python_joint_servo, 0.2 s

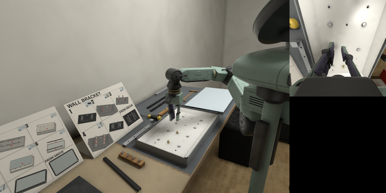R joints 36 106 -72 120 -67 97 -33, 570 181 92, 1 1 -100, -86 -51 -1, 21. Torso joints 549. Base. Camera -188 630 548, 88 -33 -34, -38 -92 -9
arm.servo_j([0.630, 1.855, -1.248, 2.089, -1.167, 1.690, -0.572])
arm.gripper.move(0.021)
torso.move(0.549)
base.move(0.000, 0.000, 0.000)

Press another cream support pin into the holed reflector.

arm.servo_j([0.637, 1.842, -1.274, 1.930, -1.213, 1.736, -0.738])
